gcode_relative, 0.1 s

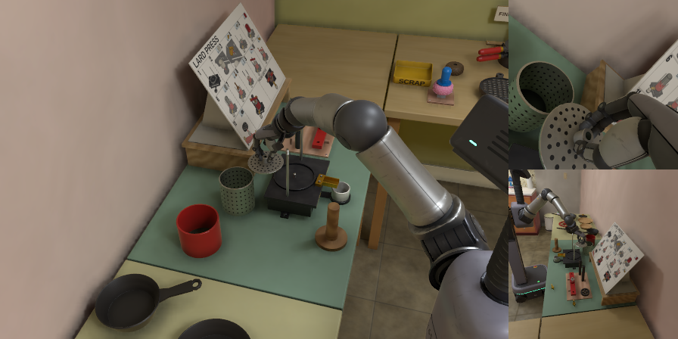R 433 -539 142, 1 0 -100, 80 -60 1, 10, tips 13 27 104, 20 50 105, 5 50 105, -9 36 47. Base. Camera 381 452 943, 6 -76 -65, -100 -4 -5

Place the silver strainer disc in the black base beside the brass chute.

G91 G1 X-17.3 Y-6.0 Z-8.0 A-0.4 B0.2 C-4.4 S0.0
